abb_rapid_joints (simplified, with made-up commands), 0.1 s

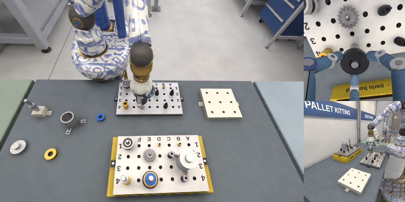R joints -81 38 -53 113 39 51 -43, 382 266 968, -2 -1 -100, 65 76 -2, 48, tips 0 -32 146, 29 17 146, -27 16 146. Torso joints 593. Base. Camera 743 270 1525, -53 6 -85, 4 100 5
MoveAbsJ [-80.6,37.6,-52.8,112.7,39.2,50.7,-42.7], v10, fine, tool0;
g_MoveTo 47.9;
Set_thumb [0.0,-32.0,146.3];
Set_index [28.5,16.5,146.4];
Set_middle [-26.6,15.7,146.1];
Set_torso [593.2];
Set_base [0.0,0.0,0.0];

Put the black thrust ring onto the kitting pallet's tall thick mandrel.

MoveAbsJ [-78.6,39.5,-49.9,113.6,41.6,47.7,-44.4], v150, fine, tool0;
g_MoveTo 33.0;
Set_thumb [0.0,-14.7,140.5];
Set_index [7.1,3.0,137.3];
Set_middle [-6.0,4.3,137.1];
Set_base [0.1,-0.2,0.0];
